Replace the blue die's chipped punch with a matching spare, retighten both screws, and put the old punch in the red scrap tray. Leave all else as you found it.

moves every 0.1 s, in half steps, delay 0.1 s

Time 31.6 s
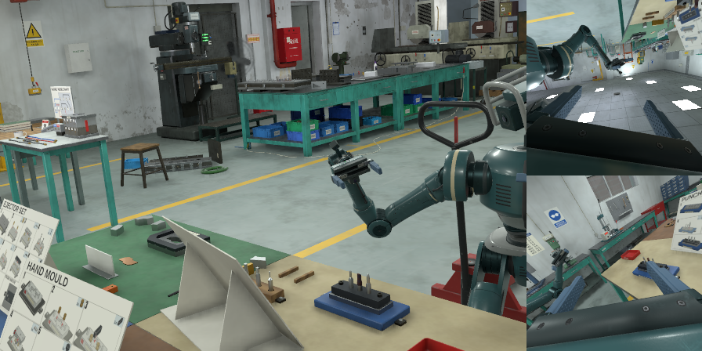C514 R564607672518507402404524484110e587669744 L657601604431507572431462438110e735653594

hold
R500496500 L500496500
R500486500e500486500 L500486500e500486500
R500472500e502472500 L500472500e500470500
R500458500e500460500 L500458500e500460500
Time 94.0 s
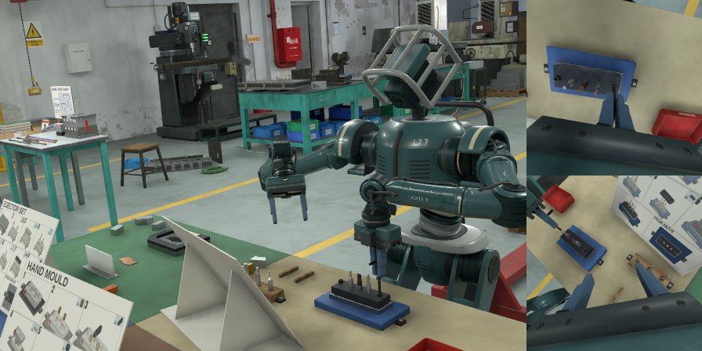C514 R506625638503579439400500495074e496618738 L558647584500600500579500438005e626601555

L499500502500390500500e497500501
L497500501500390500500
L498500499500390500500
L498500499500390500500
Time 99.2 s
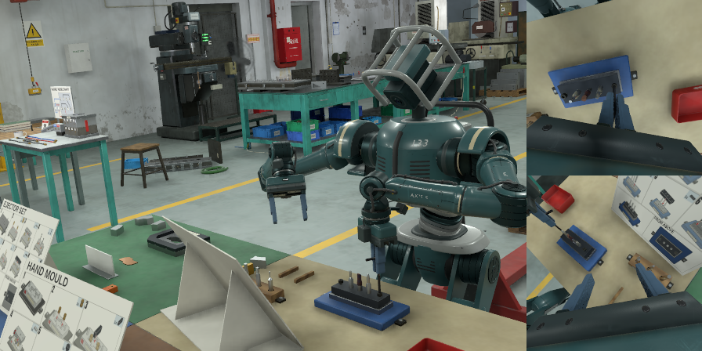C514 R506625639503579439400500495074e495618738 L558645584500600500528500404005e626600555

L500508500
L500506500
hold
hold
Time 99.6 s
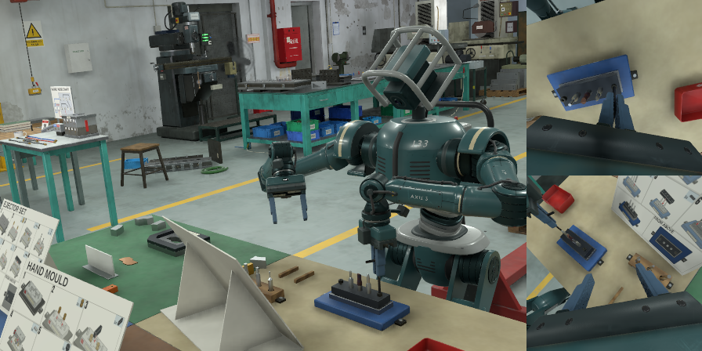C514 R506625639503579439400500495074e495619737 L558646584500600500528500404005e626600555

L500500500500456500500
L500500500500410500500
L499500502499392502500
L499500502499390502500
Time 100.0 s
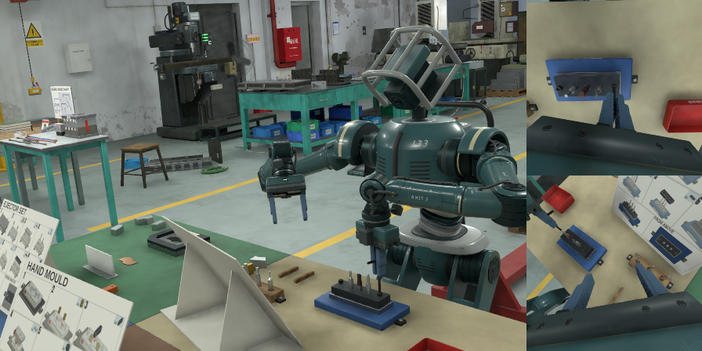C514 R506625639503579439400500495074e495619737 L558646584500600500557500418005e626600555

L497500501500390500500
L497500501500390500500
L497500501500390500500e500500500
L498500499499390502500
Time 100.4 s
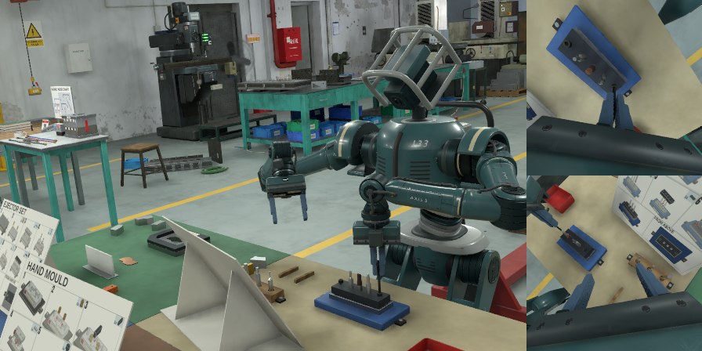C514 R506625638503579439400500495074e495618737 L557646584500600499600500496005e626602555

L498500499500390500500
L498500499500390500500
L498500499499388502500
L498500499499388502500e503500499
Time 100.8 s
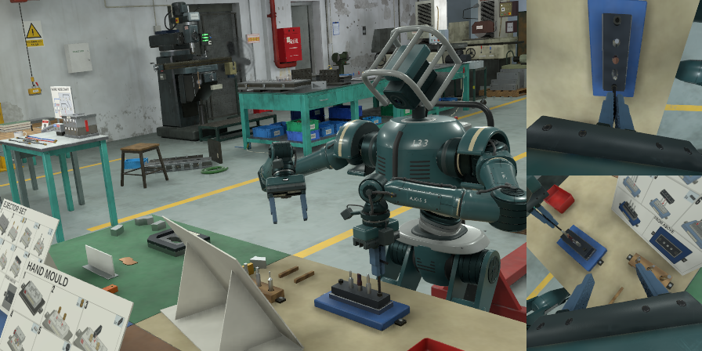C514 R506625638503579439400500495074e495618738 L557646584501600500571500570005e625603555

L498500499500390500500
L498500499500390500500
L500500500499390502500
L500500500499390502500
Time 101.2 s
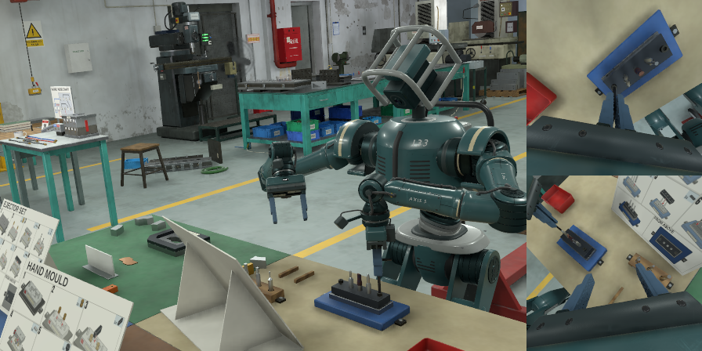C514 R506625639503579439400500495074e496618738 L557646584501600500497500600005e625604556

L500500500500390500500e503502499
L500500500500390500500
L500500500499390502500
L500500500499390502500
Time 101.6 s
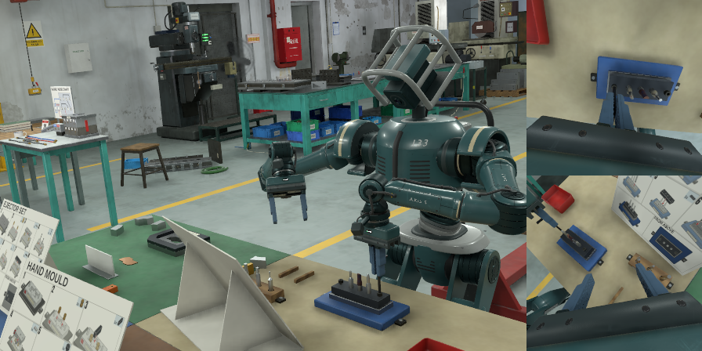C514 R506625639503579439400500495074e496618738 L557646583501600500432501574005e625605556

L500500500502390501500
L500500500502390501500e503504499
L500500500500388500500
L500500500499390502500
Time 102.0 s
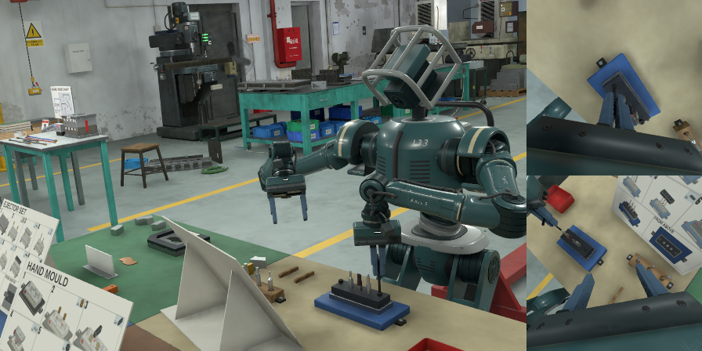C514 R506625639503579439400500495074e495619738 L557646583500600500400500490005e626606556

L500500500499390502500
L499500502499398502500
L499494502500442500500
L500488500500496500500
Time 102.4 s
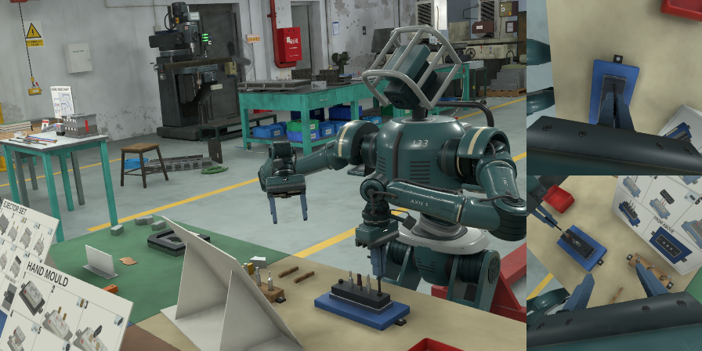C514 R506625639503579439400500495074e495619737 L558646583500600500434500425005e625608556

L500488500502552501500e502484497
L500496500502590501500
L500500500500606500500
L500500500500608500500
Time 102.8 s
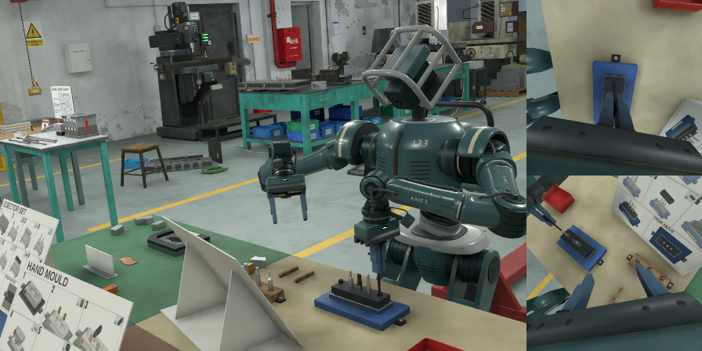C514 R506625639503579439400500495074e495618738 L558645583500600500408500460005e626606556

L499500502500608500500
L500500500500608500500
L500500500500608500500e501488498
L500500500500608500500
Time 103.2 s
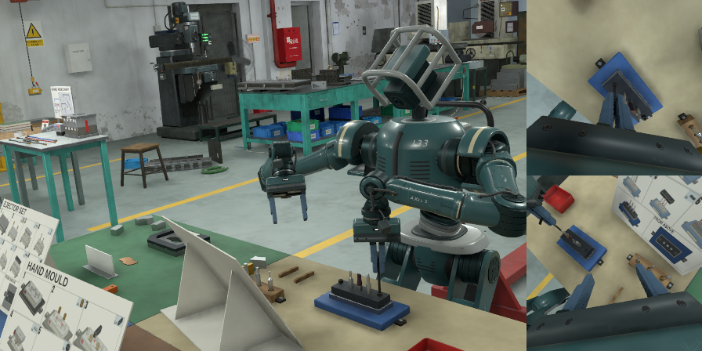C514 R506625639503579439400500495074e495618738 L557645584500600500404500529005e626606556

L502500501500610500500
L502500501500610500500
L500500500500608500500
L500500500500608500500
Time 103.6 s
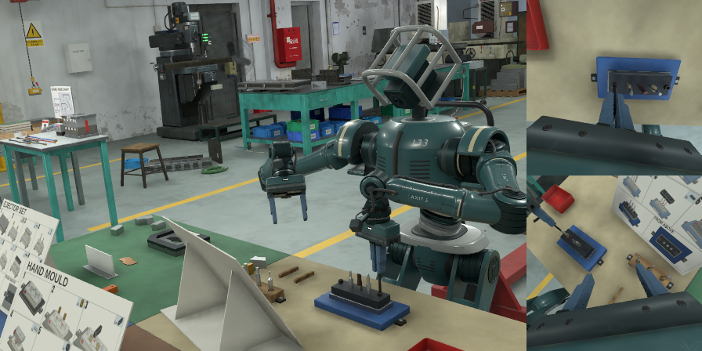C514 R506625638503579439400500495074e496618738 L558645584500600500465500594005e626604555

L500500500500608500500
L500498500500608500500e498488499
L500498500500610500500
L500500500500610500500
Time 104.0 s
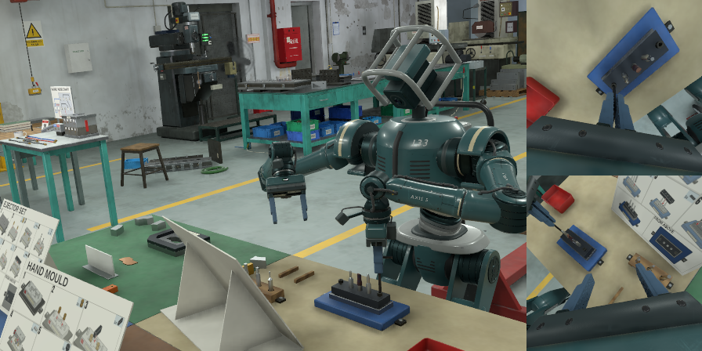C514 R506625639503579439400500495074e496618738 L557644584500600500543500590005e626602555

L500500500500608500500
L500500500500608500500
L500500500500610500500
L500500500500610500500
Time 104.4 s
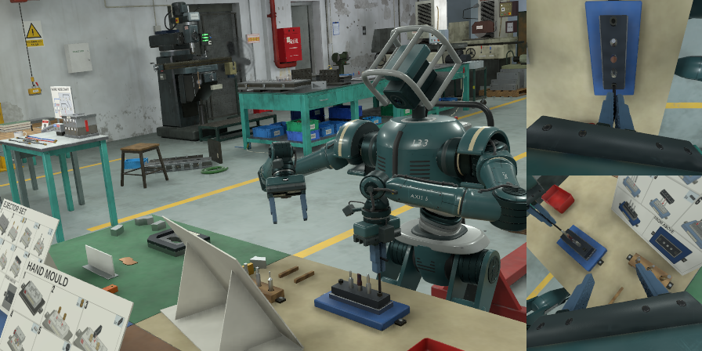C514 R506625639503579439400500495074e496618738 L558645584500600500595500531005e626602555

L500500500500608500500e501490498
L500500500500608500500
L500500500500610500500
L500500500500610500500
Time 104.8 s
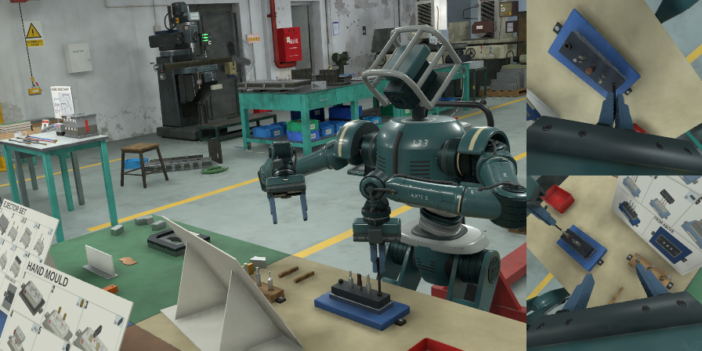C514 R506625639503579439400500495074e495618738 L558645584500600500588500452005e626601555

L500500500500608500500
L500500500500602500500
L500500500500564500500
L500504500500524500500
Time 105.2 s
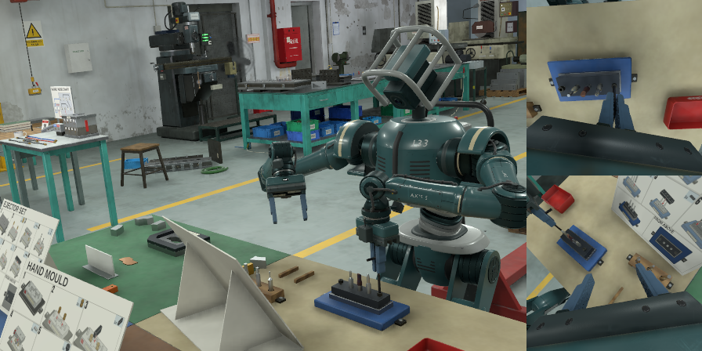C514 R506625639503579439400500495074e495618738 L558645584500600500532500405005e626601555

L500508500
L500510500
L500508500
hold
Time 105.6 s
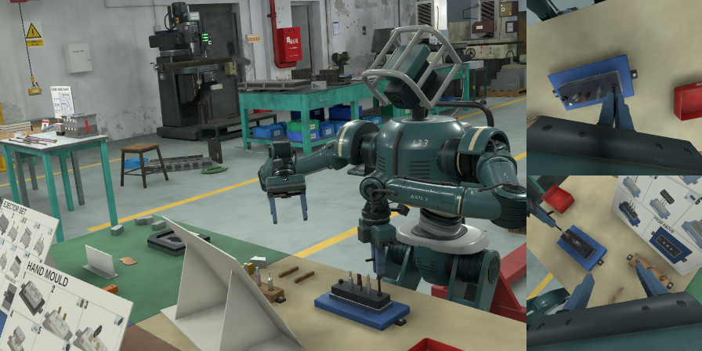C514 R506625638503579439400500495074e495618738 L558646584500600500527500404005e626601555

hold
L500500500500454500500e500498500
L499500502500408500500
L499500502500392500500
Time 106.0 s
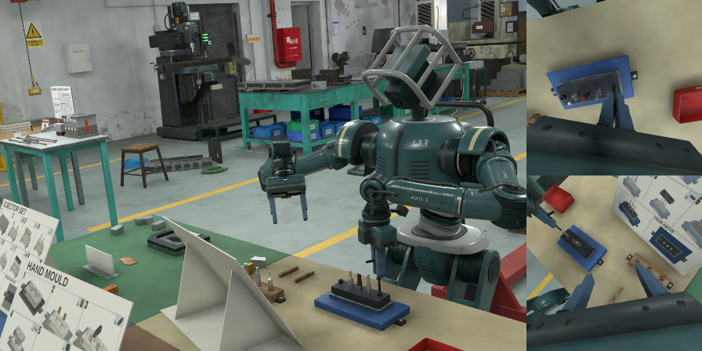C514 R506625638503579439400500495074e496618738 L558646584500600500549500413005e626602555

L499500502500390500500e497500501
L499500502500390500500
L499500502499390502500
L497500501499390502500
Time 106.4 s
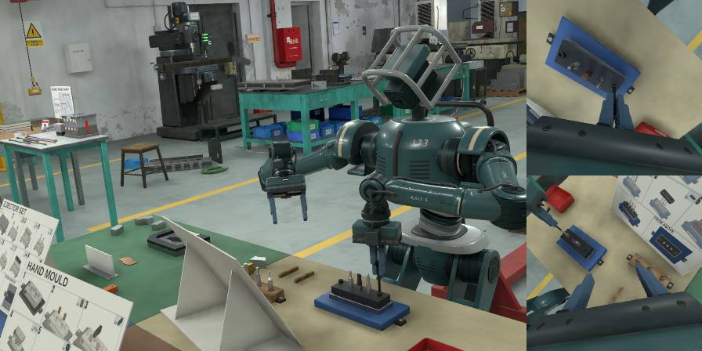C514 R506625639503579439400500495074e496618738 L557646584500600500597500475005e626602555

L497500501502390501500
L498500499502388501500e503502499
L498500499500388500500
L498500499500390500500
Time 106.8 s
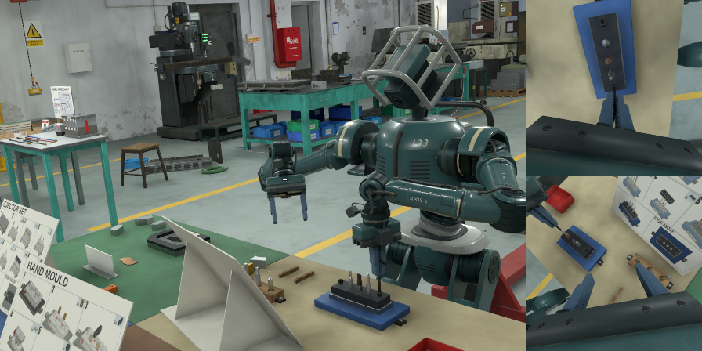C514 R506625638503579439400500495074e496618738 L557646584500600500584500555005e626603555

L498500499500390500500
L498500499499390502500
L498500499499390502500e503502499
L498500499500390500500
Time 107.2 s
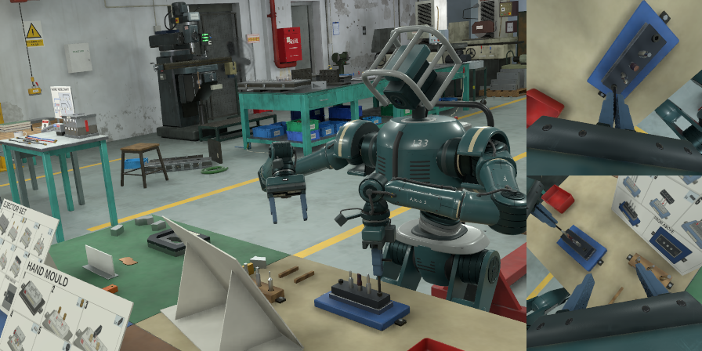C514 R506625639503579439400500495074e495618738 L557646584500600500518500598005e625604556

L498500499500388500500
L500500500499388502500
L500500500499390502500
L500500500499390502500e499504502
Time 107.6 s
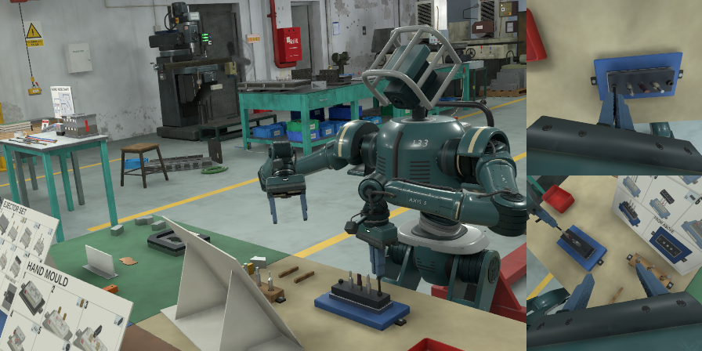C514 R506625639503579439400500495074e495618738 L557646583500600500439500580005e625606556

L500500500500390500500
L500500500499390502500
L500500500499390502500e502508501
L500500500501388503500e505484496
